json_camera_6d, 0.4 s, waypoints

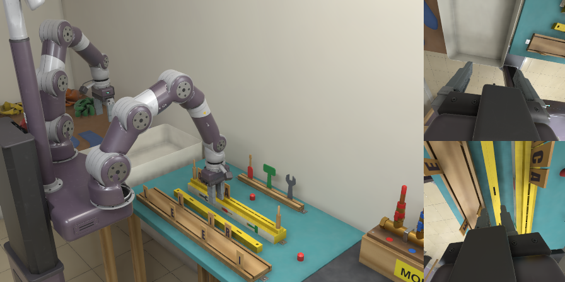R 16 203 1702, 3 90 44, 76 -30 57, 28. L -433 -106 1929, 3 91 42, 64 31 -70, 94. Base. Camera 1860, -2 -91 -42
{"right": {"position": [0.016, 0.203, 1.702], "rotation": [-0.647, -0.316, 0.694, 0.762, -0.301, 0.574], "gripper": 0.028}, "left": {"position": [-0.433, -0.106, 1.929], "rotation": [0.765, -0.288, 0.576, 0.643, 0.307, -0.701], "gripper": 0.094}, "base": [0.000, 0.000, 0.000]}

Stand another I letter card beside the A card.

{"right": {"position": [-0.004, 0.235, 1.660], "rotation": [-0.647, -0.313, 0.695, 0.762, -0.295, 0.576], "gripper": 0.028}, "left": {"position": [-0.433, -0.106, 1.929], "rotation": [0.765, -0.289, 0.575, 0.643, 0.308, -0.701], "gripper": 0.094}, "base": [0.000, 0.000, 0.000]}
